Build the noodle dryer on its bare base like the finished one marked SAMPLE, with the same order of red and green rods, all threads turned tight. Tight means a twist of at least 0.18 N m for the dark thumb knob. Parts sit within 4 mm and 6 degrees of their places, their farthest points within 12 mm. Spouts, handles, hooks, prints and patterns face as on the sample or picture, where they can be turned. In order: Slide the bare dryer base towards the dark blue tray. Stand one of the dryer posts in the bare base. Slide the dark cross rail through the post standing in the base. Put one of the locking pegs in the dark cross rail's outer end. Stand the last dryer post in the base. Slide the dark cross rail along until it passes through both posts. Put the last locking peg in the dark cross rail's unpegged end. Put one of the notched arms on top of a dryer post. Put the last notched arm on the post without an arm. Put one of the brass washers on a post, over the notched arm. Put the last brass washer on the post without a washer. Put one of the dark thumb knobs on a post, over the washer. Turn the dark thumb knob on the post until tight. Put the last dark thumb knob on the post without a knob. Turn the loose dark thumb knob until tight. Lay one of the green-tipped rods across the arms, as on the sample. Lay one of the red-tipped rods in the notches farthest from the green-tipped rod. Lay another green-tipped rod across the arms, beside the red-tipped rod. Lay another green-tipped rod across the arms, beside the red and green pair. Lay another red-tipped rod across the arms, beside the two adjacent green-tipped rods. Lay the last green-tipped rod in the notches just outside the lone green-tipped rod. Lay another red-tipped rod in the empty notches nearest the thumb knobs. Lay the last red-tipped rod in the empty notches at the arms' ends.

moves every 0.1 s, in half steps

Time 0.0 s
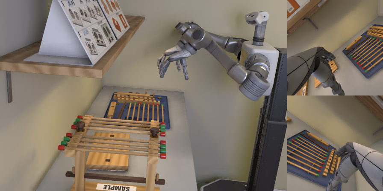C518 R548622763500600500401500514104t509490633i525612635m507613635r489613631e587571846 L545608661500600500599500486103t509510633i525388635m506387635r489387631e628599603

R503498502 L503498502
B501502501
B502506503
L503498500 B504513505
B506520507
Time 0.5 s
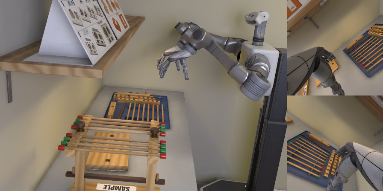C518 R546622759500600500401500513104t509490633i525612635m507613635r489613631e586571843 L545607657500600500599500487103t509510633i525388635m506387635r489387631e628599601

B508526510
B509532513
B510538516
B512543517
B514548519
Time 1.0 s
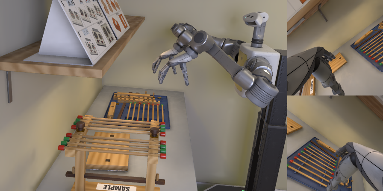C518 R538622733500600500400500507104t509490633i525612635m507613635r489613631e574571821 L542608631500600500600500493103t509510633i525388635m506387635r489387631e628599581

B515553521
B516557523
B517560524
B517562525
B518565526
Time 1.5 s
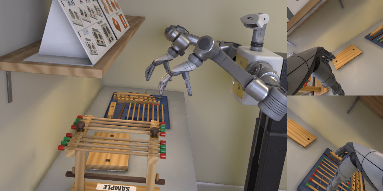C518 R528622690500600500400500499104t509490633i525612635m507613635r489613631e556571782 L541608588500600500600500501103t509510633i525388635m506387635r489387631e631599547

B518566527
B519567527
B519567527
B519567527
B518565526
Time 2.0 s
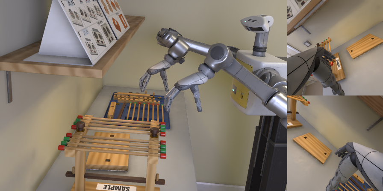C518 R520622640500600500401500489104t509490633i525612635m507613635r489613631e540571735 L544608540500600500599500511103t509510633i525388635m506387635r489387631e637599509

B517563525
B517561525
B516558524
B515553522
B514549520
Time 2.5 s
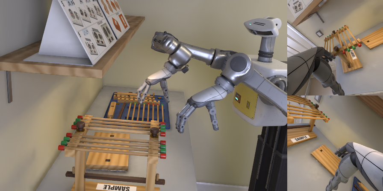C518 R519622596500600501402500480104t509490633i525612635m507613635r489613631e530571692 L550608499500600500598500520103t509510633i525388635m506387635r489387631e647598475

B513545518
B511540515
B510534513
B508528511
B506521509
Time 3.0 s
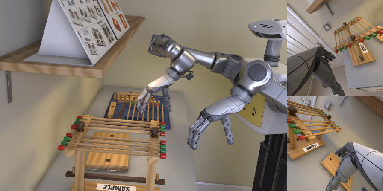C518 R519622570500600501403500475104t509490633i525612635m507613635r489613631e525571664 L556608475500600500597500525103t509510633i525388635m506387635r489387631e654598454

B504514506
B503508504
hold
hold
hold
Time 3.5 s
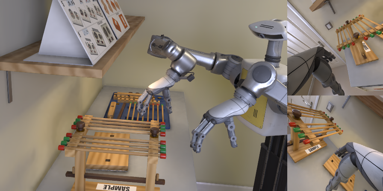C518 R519622566500600500403500474104t509490633i525612635m507613635r489613631e524571658 L557608471500600500597500526103t509510633i525388635m506387635r489387631e655598450

hold
hold
hold
R500492503e498496499 L502492504e496494499
R501480506e498484499 L502478504e496482499
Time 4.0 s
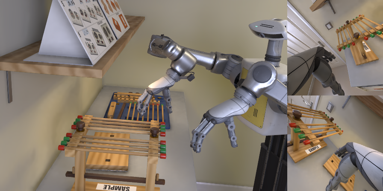C518 R519621566500600500403500474104t509490633i525612635m507613635r489613631e524571658 L557607471500600500597500526103t509510633i525388635m506387635r489387631e656598450

R502464504e500468497 L502462504e497466500
R505454504e500458497 L503452502e497456500
R503442502e501450498 L503442502e496448499
R502442504e501452498 L503442502e493448500
R500448503e501456498 L502448504e494454501
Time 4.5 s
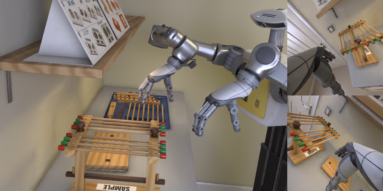C518 R520609566500600500403500474104t509490633i525612635m507613635r489613631e524559658 L557595471500600500597500526103t509510633i525388635m506387635r489387631e655586450

R500458503e500464497 L502458504e496462499
R500460503e500464497 L502460504e497464500
R503464502e500466497 L503462502e497466500
R503464502e500468497 L503464502e497468500
R502464504e498470499 L503466502e496468499
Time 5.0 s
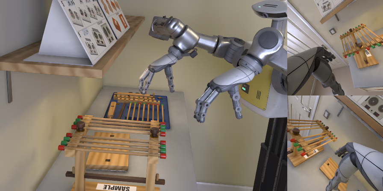C518 R520598566500600500403500474104t509490633i525612635m507613635r489613631e524549658 L557584471500600500597500526103t509510633i525388635m506387635r489387631e655576450

R502460504e498464499 L502460504e496462499
R502458504e500460497 L502456504e496458499
R502460504e500462497 L502460504e497462500
R502472504e497470498 L503472502e500472500
L503486502
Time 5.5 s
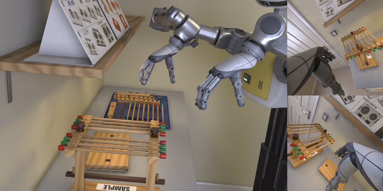C518 R520589566500600500403500474104t509490633i525612635m507613635r489613631e524539658 L557575471500600500597500526103t509510633i525388635m506387635r489387631e656567450

R502498501
hold
hold
R502496504
hold
R508500503497500498500
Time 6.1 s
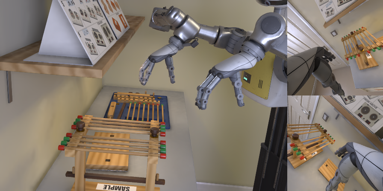C518 R519589566500600500403500474104t509490633i525612635m507613635r489613631e524539658 L557575471500600500597500526103t509510633i525388635m506387635r489387631e656566450

R518508496491502489500
R532520486482504477500e495526506
R549528477472506464500e495536511
R568528471463510453500e492552521
R584522467454516437500e493566527
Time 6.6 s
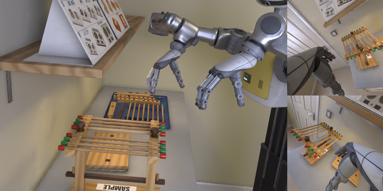C518 R530595560524595481405519477104t509490633i525612635m507613635r489613631e523546661 L557575471500600500597500526103t509510633i525388635m506387635r489387631e656566450

R594508463449524421500e494578535
R598486460445534405500e496590542
R592460463443542391500e504600542
R571432470444550377500e511612553
R536408482447558362500e519616559
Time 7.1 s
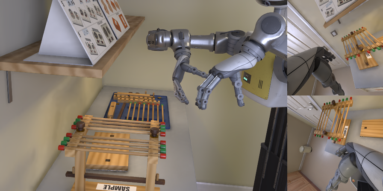C518 R555586547566529431444580480104t509490633i525612635m507613635r489613631e523569671 L557575471500600500597500526103t509510633i525388635m506387635r489387631e656566450

R491396498452562349500e529620561
R440398518456562336500e540624564
R390416541458564328500e551620569
R347454567461562323500e562620568
R322502590461560323500
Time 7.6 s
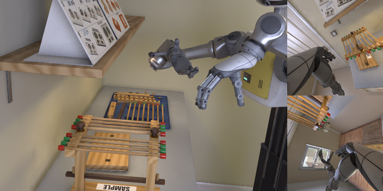C518 R532561553485446417553566448104t509490633i525612635m506613635r489613631e533596689 L557575471500600500597500526103t509510633i525388635m506387635r489387631e656566450

R314554612461560323500
R327602628458558328500
R353646640456560336500
R388676643458560348500
R425690643461560360500e585558550
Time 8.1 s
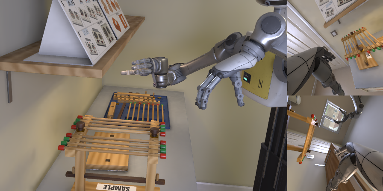C518 R488592587411520459529454416104t509490633i525612635m506613635r489613631e555619706 L557575471500600500597500526103t509510633i525388635m506387635r489387631e656566450

R464690637466560374500
R494682627471558387500
R517664612477554403500e565532533
R532638595484550421500e554522527
R538610580489542437500e543514522
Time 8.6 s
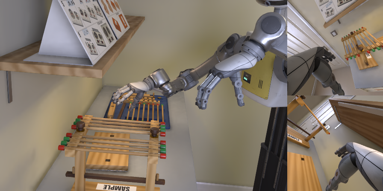C518 R487639618451585480439450439104t509490633i525612635m506613635r489613631e573627717 L557575471500600500597500526103t509510633i525388635m506387635r489387631e656566450

R536582559493532452500e534510515
R528554540496522468500e521506508
R516526522497512483500e508502503
hold
hold
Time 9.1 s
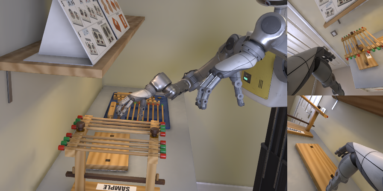C518 R494653627471594483418466453104t509490633i525612635m506613635r489613631e579629720 L557575471500600500597500526103t509510633i525388635m506387635r489387631e655566450

R502498501
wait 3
R503498502
hold
R502498504
hold
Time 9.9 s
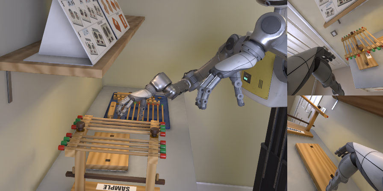C518 R494653627471594483418466453104t509490633i525612635m506613635r489613631e579629720 L557575471500600500597500526103t509510633i525388635m506387635r489387631e656566450

hold
R487502491501504498500t500501500i500499500m500499500r500499500
R471508479501508496500t501504501i500496501m500495500r500495500
R455516467502512494500t501507500i500493500m500492500r500492500
R441520459502516494500t501509500i500491500m500490500r500490500
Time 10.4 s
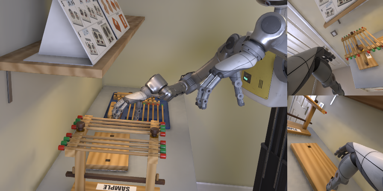C518 R487655622473595486414469458094t510496634i525605636m506606635r489606631e574631713 L557575471500600500597500526103t509510633i525388635m506387635r489387631e655566450

R429524451502520494500t502510500i500490500m500490500r500490500
R423526446502520494500t502510500i500490500m500490500r500490500
R420526444503522492500t502510500i500490500m500489500r500490500
R420526444503522492500t502511500i500490500m500489500r500490500e442498393
R420526444502522494500t502511500i500490500m500489500r500489500e443490391
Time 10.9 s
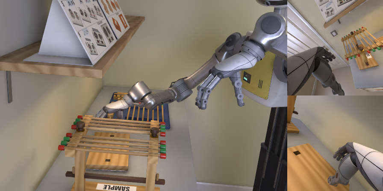C518 R466663608478597493406477475061t512512634i525589636m506589635r489590631e560634687 L557575471500600500597500526103t509510633i525388635m506387635r489387631e656566450

R419528445502522494500t500503500i500498500m500499500r500494500e447482389
R420528444502522494500t501517498i499491499m500495499r500495500e449474383
R421526445502522494500t500500501i500498500m500497500r500499500
R425524450502520494500t500501500i500496500m500495500r500497500
R433522456502518494500t500509499i500493500m500497500
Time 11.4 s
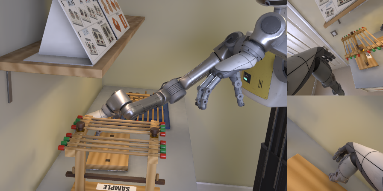C518 R445671593485599498401485492047t514520634i524582635m506582635r489583631e547627657 L557575471500600500597500526103t509510633i525388635m506387635r489387631e656566450

R448516467502514497500t502526494i499485497m500494498
R463510476501510498500t500501500i500499500m500499500
R483504490t498488502i501507501m500501501
R496500499
hold
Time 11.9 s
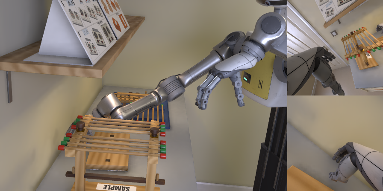C518 R438673589487599500401487498044t514521634i525581636m506581635r489582631e542618641 L557575471500600500597500526103t509510633i525388635m506387635r489387631e656566450

Rm500501500
hold
hold
hold
hold
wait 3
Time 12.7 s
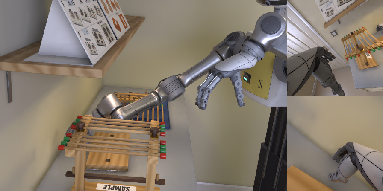C518 R438673589487599500401487498046t513520634i525582636m506582635r489582631e542618641 L557575471500600500597500526103t509510633i525388635m506387635r489387631e656566450

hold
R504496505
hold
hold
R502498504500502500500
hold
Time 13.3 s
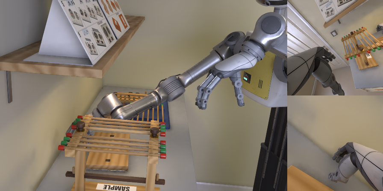C518 R438673589487599500401487499046t513520634i525582636m506582635r489582631e542619642 L557575471500600500597500526103t509510633i525388635m506387635r489387631e656566450

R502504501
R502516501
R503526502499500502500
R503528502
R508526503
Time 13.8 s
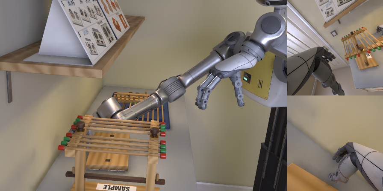C518 R438678589486599500401486499046t513520634i525582636m506582635r489582631e543619639 L557575471500600500597500526103t509510633i525388635m506387635r489387631e656566450

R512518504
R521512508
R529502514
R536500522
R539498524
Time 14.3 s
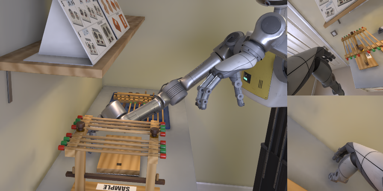C518 R444681591486599500401486499046t513520634i525582636m506582635r489582631e547625645 L557575471500600500597500526103t509510633i525388635m506387635r489387631e656566450

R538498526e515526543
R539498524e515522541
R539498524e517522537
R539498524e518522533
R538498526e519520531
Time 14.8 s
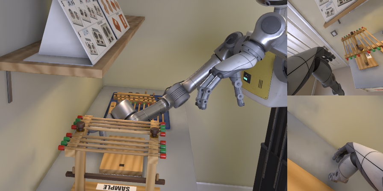C518 R453681596486599500401486499046t513520634i525582636m506582635r489582631e552633657 L557575471500600500597500526103t509510633i525388635m506387635r489387631e656566450

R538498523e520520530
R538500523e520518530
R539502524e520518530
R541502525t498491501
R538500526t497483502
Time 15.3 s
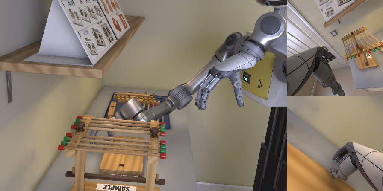C518 R462681602485599499401485499027t517538631i525582636m506582635r489582631e558638666 L557576471500600500597500526103t509510633i525388635m506387635r489387631e656566450

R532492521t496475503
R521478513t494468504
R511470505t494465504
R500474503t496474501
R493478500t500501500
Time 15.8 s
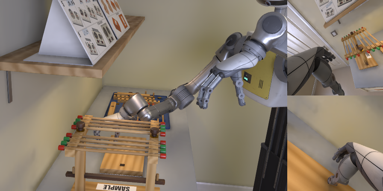C518 R466676605486599499401486499057t512509634i525582636m506582635r489582631e559638670 L558575471500600500597500526103t509510633i525388635m506387635r489387631e656566450

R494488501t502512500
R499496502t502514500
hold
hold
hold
